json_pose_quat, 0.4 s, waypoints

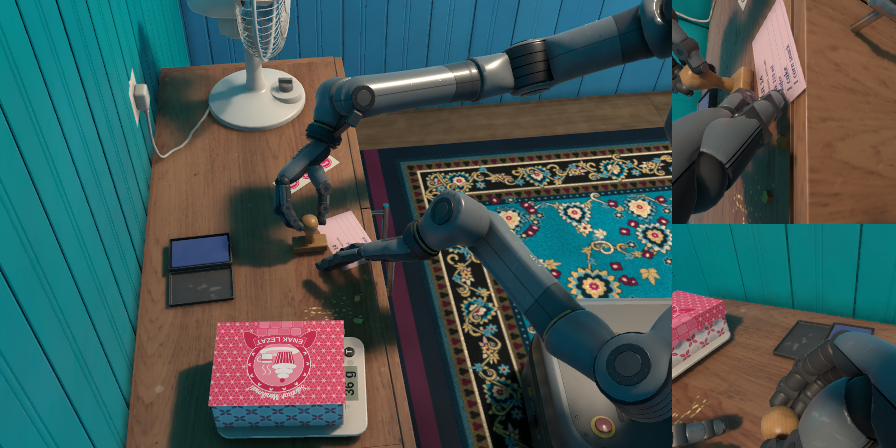R 715 -57 671, -22 63 -74, 95 31 -1, 23, tips 17 27 123, 25 67 125, 6 67 124, -14 61 121. L 604 60 605, 25 44 -86, -77 63 9, 27, tips 58 -103 74, 34 -146 90, 6 -148 107, -22 -144 97. Camera 660 837 1616, 1 -68 -73, -100 0 -1
{"right": {"position": [0.715, -0.057, 0.671], "rotation": [0.293, -0.551, -0.753, -0.205], "gripper": 0.023, "thumb": [0.017, 0.027, 0.123], "index": [0.025, 0.067, 0.125], "middle": [0.006, 0.067, 0.124], "ring": [-0.014, 0.061, 0.121]}, "left": {"position": [0.604, 0.060, 0.605], "rotation": [0.214, -0.402, 0.877, 0.150], "gripper": 0.027, "thumb": [0.058, -0.103, 0.074], "index": [0.034, -0.146, 0.090], "middle": [0.006, -0.148, 0.107], "ring": [-0.022, -0.144, 0.097]}}

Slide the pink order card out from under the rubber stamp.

{"right": {"gripper": 0.008, "thumb": [0.019, 0.039, 0.120], "index": [0.024, 0.059, 0.122], "middle": [0.006, 0.064, 0.123]}, "left": {"position": [0.595, 0.057, 0.604], "rotation": [0.213, -0.403, 0.877, 0.152], "index": [0.034, -0.143, 0.096], "middle": [0.006, -0.153, 0.102]}}
